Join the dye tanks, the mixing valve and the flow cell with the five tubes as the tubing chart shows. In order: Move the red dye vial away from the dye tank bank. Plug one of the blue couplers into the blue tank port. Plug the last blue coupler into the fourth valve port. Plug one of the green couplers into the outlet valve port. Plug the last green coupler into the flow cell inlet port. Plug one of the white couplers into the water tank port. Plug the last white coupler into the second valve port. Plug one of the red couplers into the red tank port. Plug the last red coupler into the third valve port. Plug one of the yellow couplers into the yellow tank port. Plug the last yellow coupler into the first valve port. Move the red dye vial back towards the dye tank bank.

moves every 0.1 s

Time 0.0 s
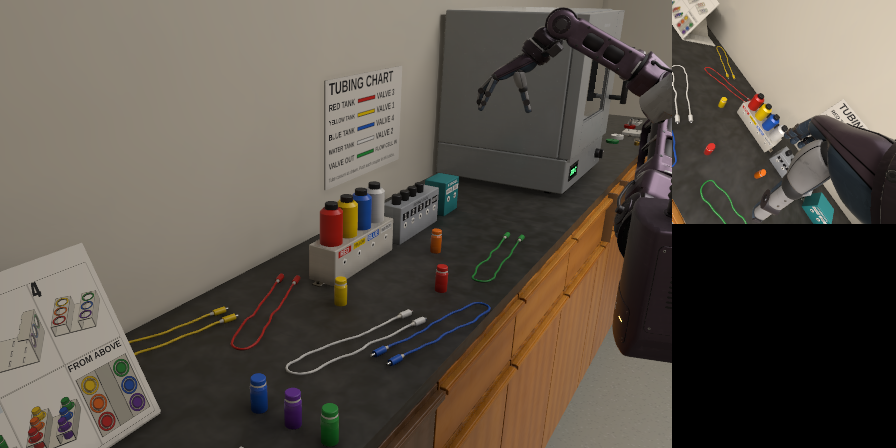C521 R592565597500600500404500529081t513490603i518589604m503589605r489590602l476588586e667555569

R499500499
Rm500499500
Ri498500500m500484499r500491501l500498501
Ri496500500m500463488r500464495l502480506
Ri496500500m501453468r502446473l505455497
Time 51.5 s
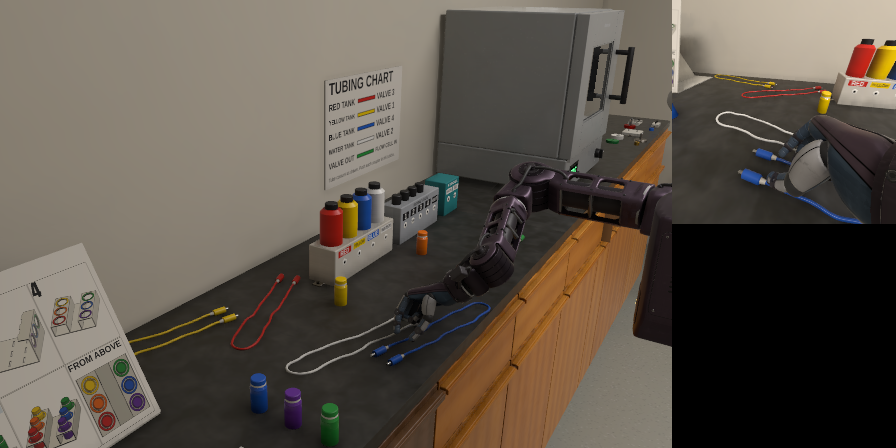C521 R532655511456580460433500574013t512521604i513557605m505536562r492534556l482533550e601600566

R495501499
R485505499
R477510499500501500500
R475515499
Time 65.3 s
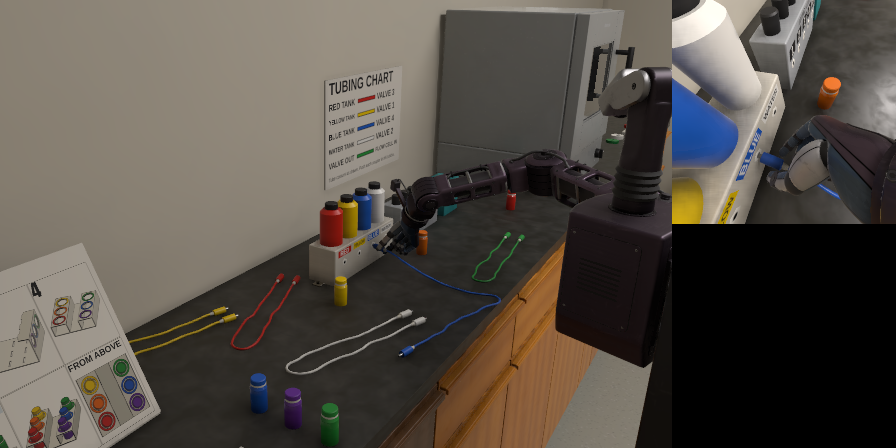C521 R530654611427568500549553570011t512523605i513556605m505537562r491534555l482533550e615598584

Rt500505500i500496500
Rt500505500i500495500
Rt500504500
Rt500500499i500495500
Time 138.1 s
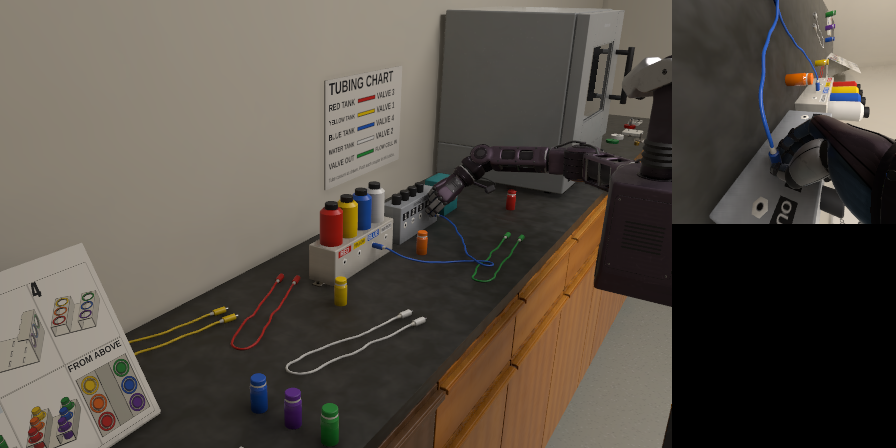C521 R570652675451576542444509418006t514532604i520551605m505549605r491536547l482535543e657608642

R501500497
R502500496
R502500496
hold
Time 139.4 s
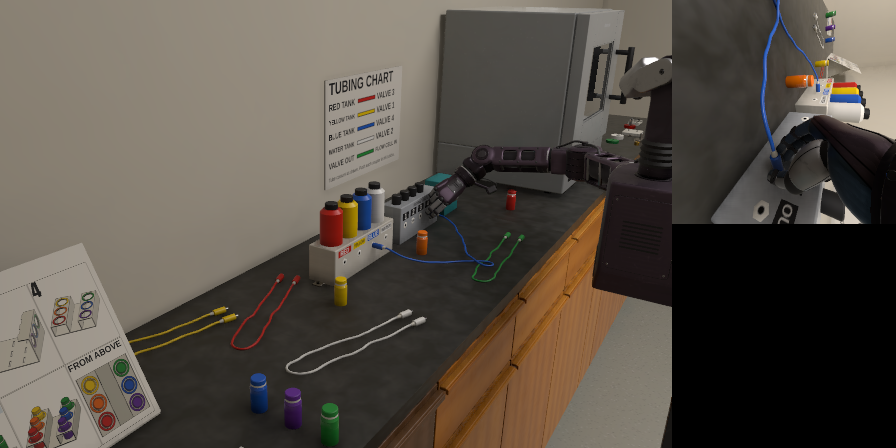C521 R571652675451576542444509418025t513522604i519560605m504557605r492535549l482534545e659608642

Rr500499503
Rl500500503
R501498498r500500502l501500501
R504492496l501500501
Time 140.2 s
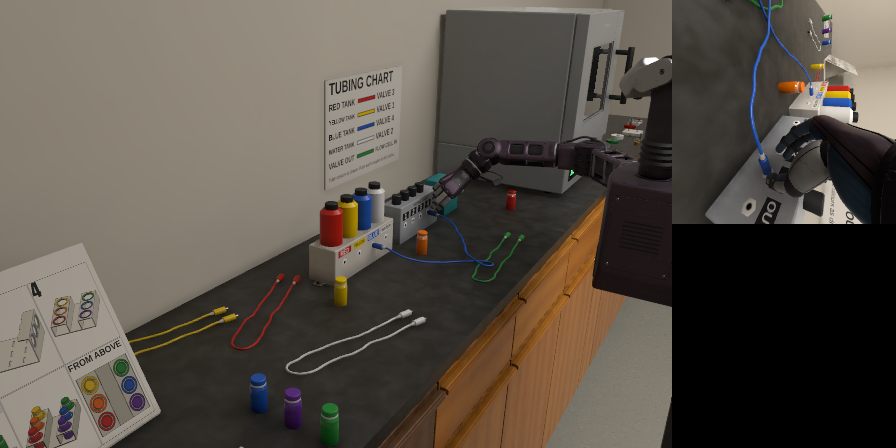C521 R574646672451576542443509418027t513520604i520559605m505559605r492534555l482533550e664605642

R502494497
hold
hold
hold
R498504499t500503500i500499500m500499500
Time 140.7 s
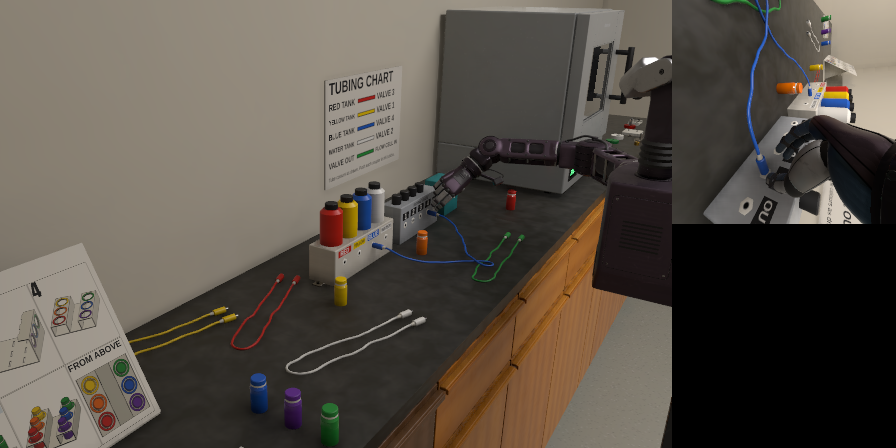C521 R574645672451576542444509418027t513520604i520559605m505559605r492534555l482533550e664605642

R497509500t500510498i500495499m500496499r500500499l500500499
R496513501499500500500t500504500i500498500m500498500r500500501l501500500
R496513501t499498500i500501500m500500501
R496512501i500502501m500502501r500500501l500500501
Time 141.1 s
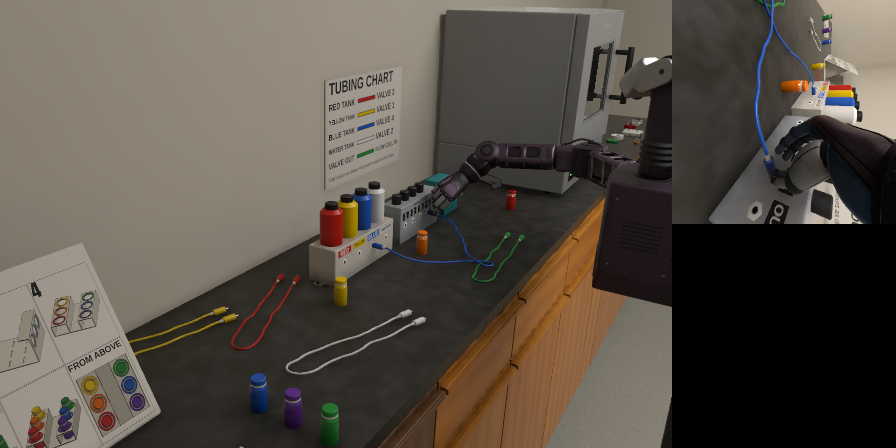C521 R573650673451577541444508418019t513525604i520556605m505556605r492534556l482533550e662607642

R497510501
R499506500
hold
hold
R500499498t500504501i500494500m500494500
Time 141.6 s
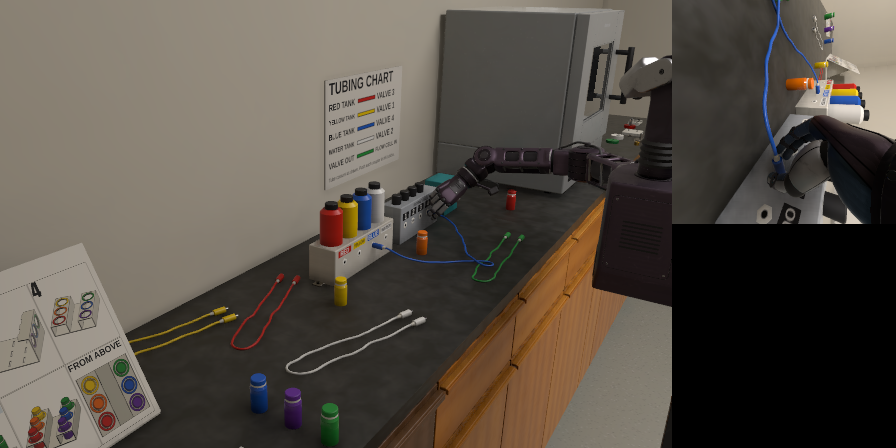C521 R572653674451576542444508418025t512521604i520558606m505558606r492534556l482533550e661608642

hold
Rt500505500i500493499
Rt500506500i500493500m500494500
Rt500506500i500494500m500494500
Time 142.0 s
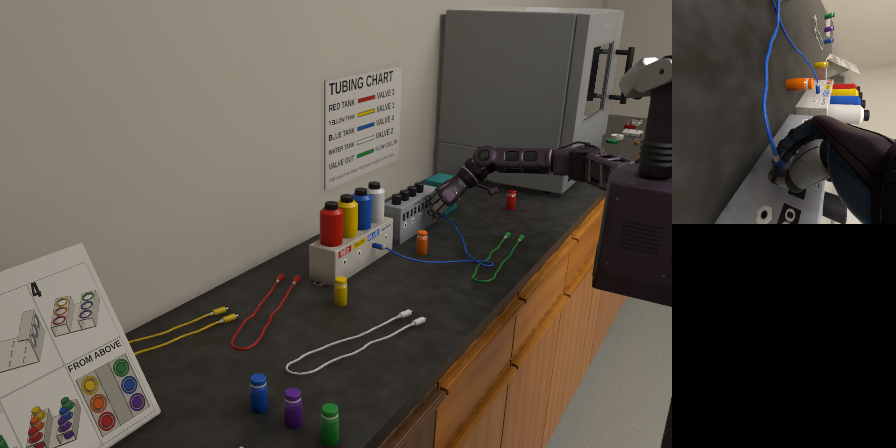C521 R572653673451576542444508418013t512526605i520551606m505551606r492534556l482533550e661608642

Rt500505500i500500499m500494500
Rt501507498i499495498m500496498l500500499
Rt502522491i498488495m499491494r500500498l501500498
Rt504533482i496481492m499485490
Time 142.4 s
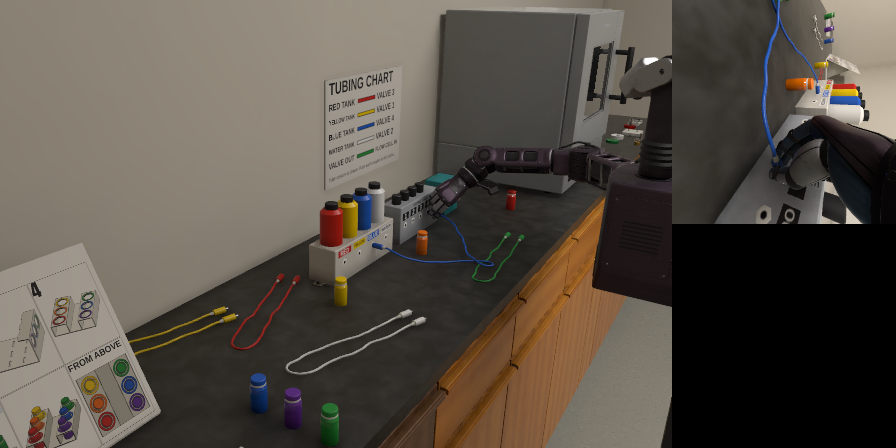C521 R572653673451576542444508418008t513528605i520549605m505548605r492534555l482533550e661608642

R501499500t505536479i496479491m498483490r500500497l501500498
R501498501l501500498
Ri493485493r500500498
R499499501i494481491m499480489r500500498l500500498
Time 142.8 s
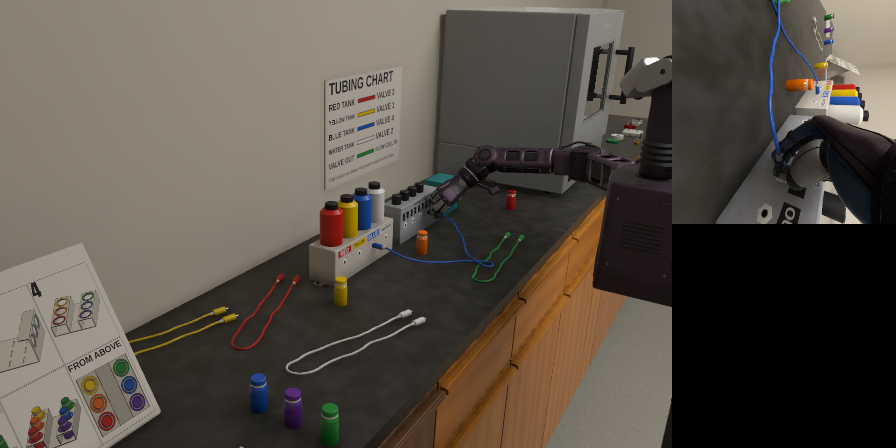C521 R572653674451577541444508418004t510532603i521547605m506551606r492534553l483533547e661608642

Rt508533481i495480491r500500498l500500498
R499499501
Rm498478489r500500498l500500498
R497500502
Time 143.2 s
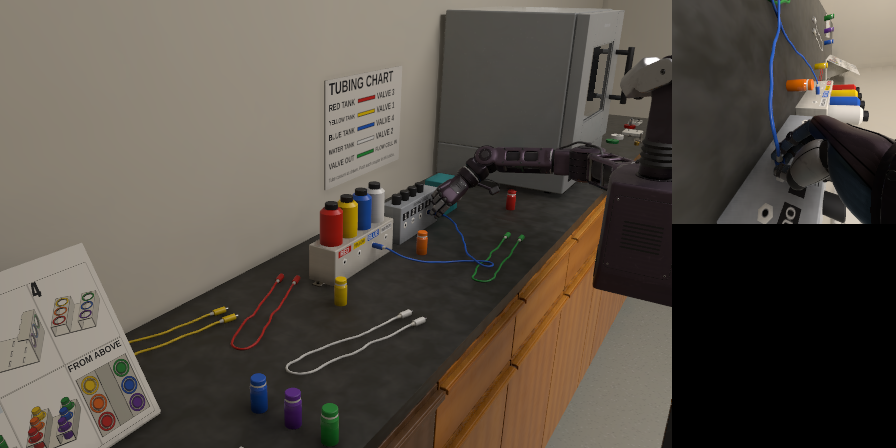C521 R573653674451577541444508418004t509532603i521546606m505551606r492534550l482533545e661608642

R496501504
R494501505t508534481i494480490r500501498l500501499e491499500
R493501506e492499499
R492501505e492499499
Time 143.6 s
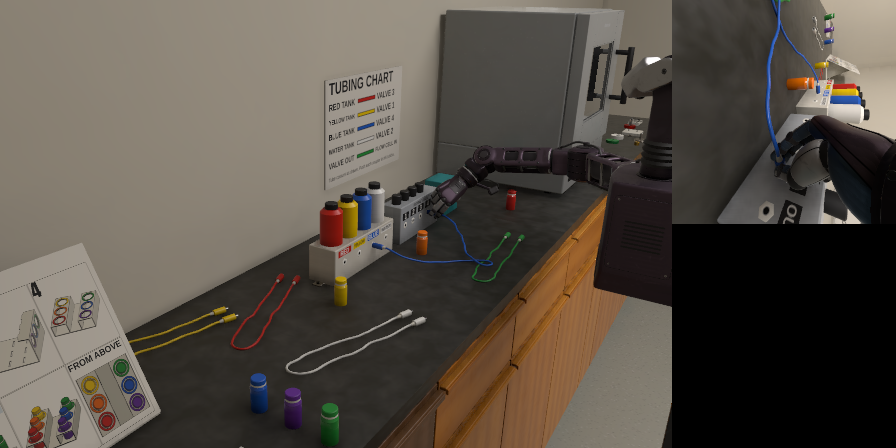C521 R572653674451577541444508418003t508532603i522545605m507551606r492534548l482534544e659608642

R492502505
R493502506
Rt509534480m497477487r499501499l500501499
hold
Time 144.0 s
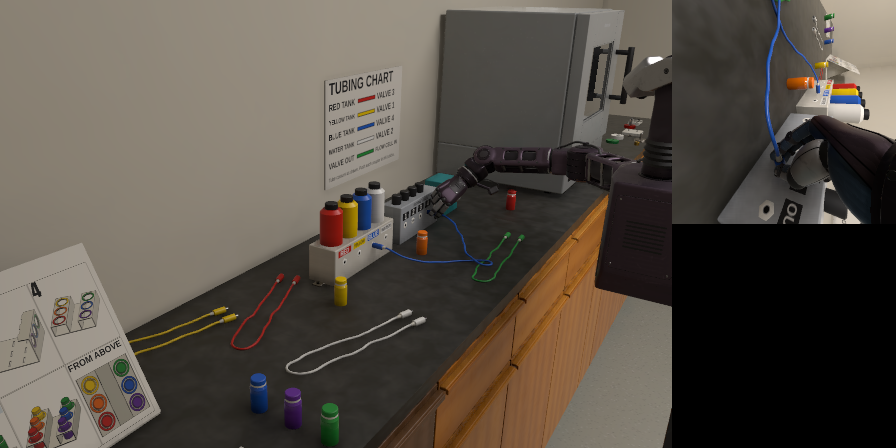C521 R572653675451577541444508418003t509532603i522545606m506551606r492535548l482535543e658608642

R493503505
R492503504
R491502504
R491501504
R492500505
hold
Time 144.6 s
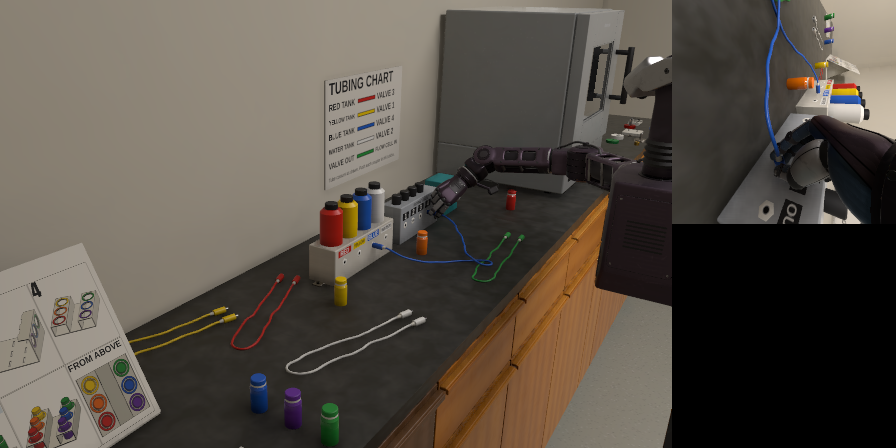C521 R572653675451577541444508417003t509532603i522545606m505551606r491535547l482535543e658608642

R493501506
R493502505
hold
R493501504
R494500502
R496499501
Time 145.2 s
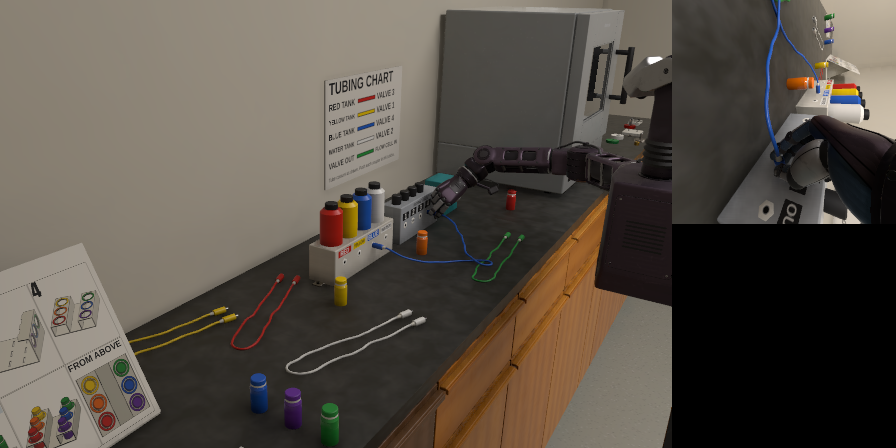C521 R572653675451577541444508418003t509532603i522545606m505551606r491535547l482535543e659608642

R498498500
R499498499
R500498498
R500498498
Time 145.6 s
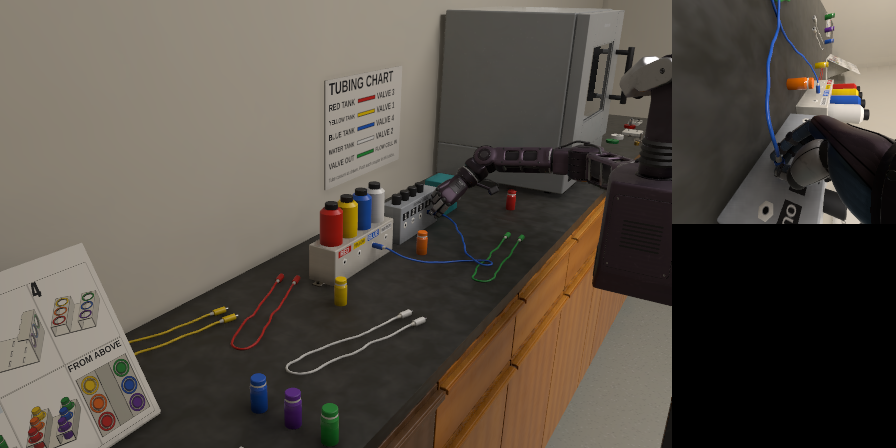C521 R572653674451576541444508418003t508532603i522544605m505551606r491535547l482535543e660608642

hold
hold
R501498497
R502499497
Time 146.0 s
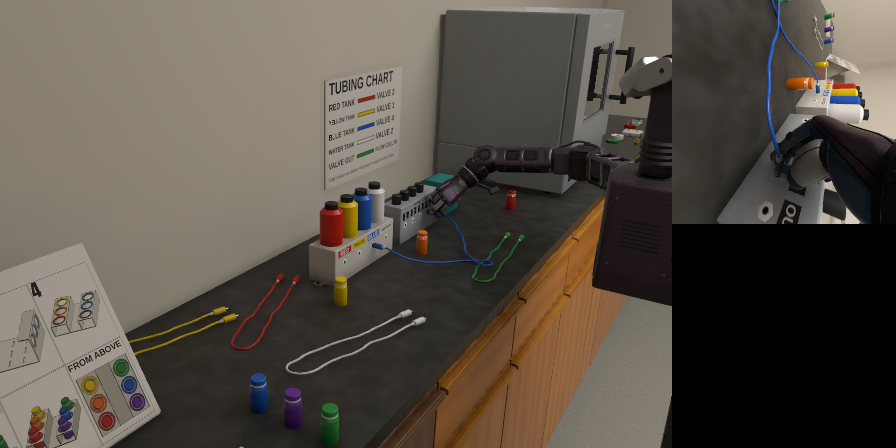C521 R572653674451576542444508418003t508532603i522544605m505551606r491535547l482535543e661608642

R502499497
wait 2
R501499498t509531483i495485492m499480490r500501500l500500501
R500499499t507516493i497495497m500491495r500500503l501499503
Rt505495500i500509500m500503498r500499507l501498506
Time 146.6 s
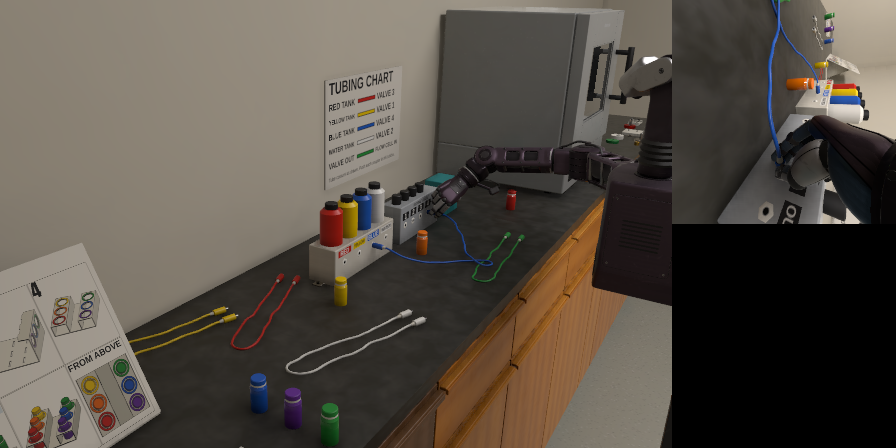C521 R572653674451576542444508418004t507532603i520545605m505551606r491536548l482535544e661608642

Rt506488501i500512500m500507499r500499505l500499504
Rt506487501i500514500m500507499
R501497498t502490501i499511499m500506500r500500502l500500501
R504491496t500496500i500504500m500502500
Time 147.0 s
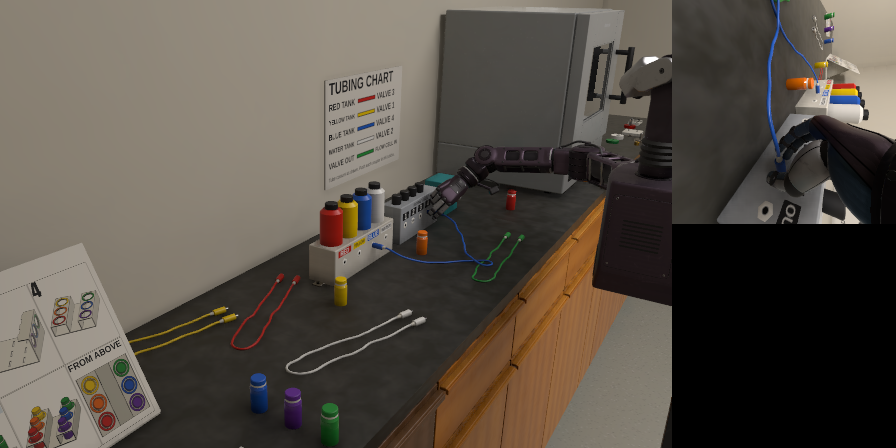C521 R572652674451576542444508418026t513520604i520559605m505559605r491535553l482534548e661608642

R507484494t499500500l500500501
R509481493i500498500r500500501l500500501
R508482493i500498500
R505488495i500499500
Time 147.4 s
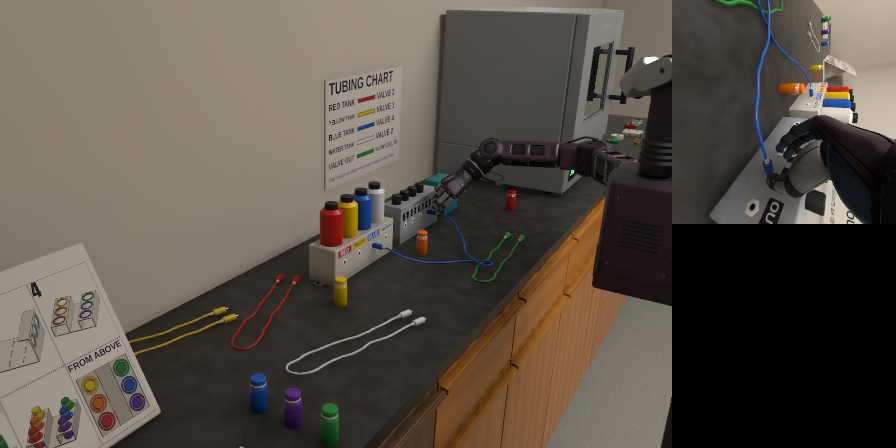C521 R575646672451576542443508418027t513520604i520559605m505559605r491534555l481533549e665605642

R502495497r500499501l501500501
hold
hold
R496503501t500503500i500499500m500499500
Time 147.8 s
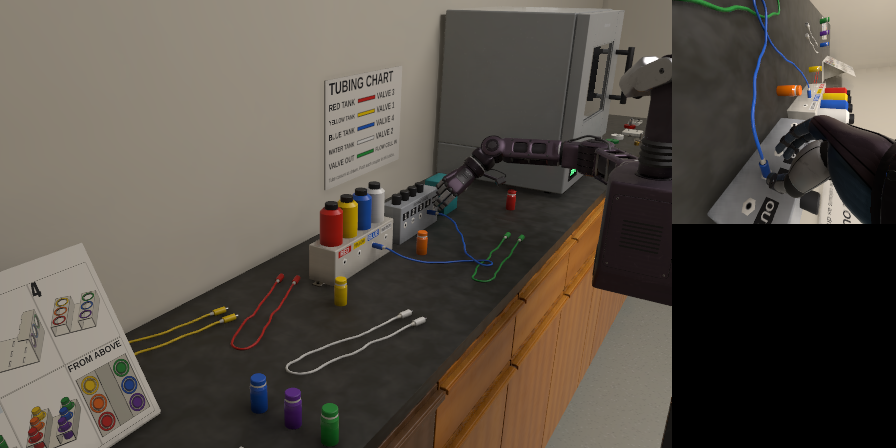C521 R576645672451576542444508418027t513520604i520559605m505559605r491534556l482533550e666605642

R492507502t501511498i499495499m500495499r500500498l500500499
R490511503t500504500i500498500m500498500r500500499l500499500
R491512503501500499500t500498500i500500501m500500501
R493512503i500502501m500502501r500500501
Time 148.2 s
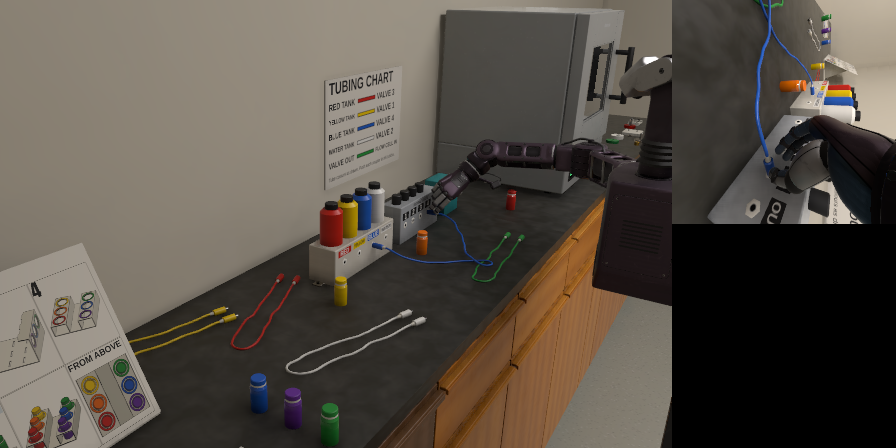C521 R572649673451577542444508418019t513525604i520556605m505556605r491533555l482533550e662606642

R495511502t500496501i500501500e490502500
R497508501
hold
hold
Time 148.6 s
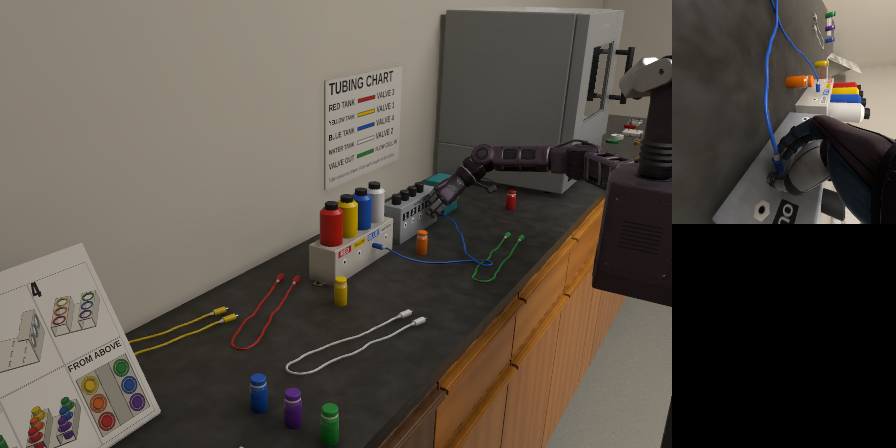C521 R571652675451577542444509418024t513521605i520557605m505558606r491533556l482532550e659607642

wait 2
Rt500506500i500495500m500494500
hold
Rt500506500i500495500m500494500
Rt500505500i500495500m500494500
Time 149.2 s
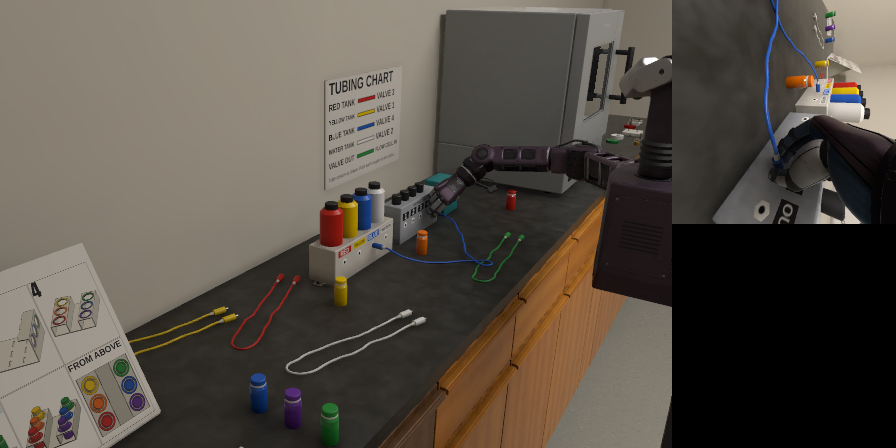C521 R571652675451577542444509418015t513526605i520553605m505553606r491533556l482532550e659607642

Rt500505500i500495500m500494500
Rt500503500i500495500m500496500
Rt500507498i499497499m500497498
Rt502518493i498493497m500492495r500500498l500501498
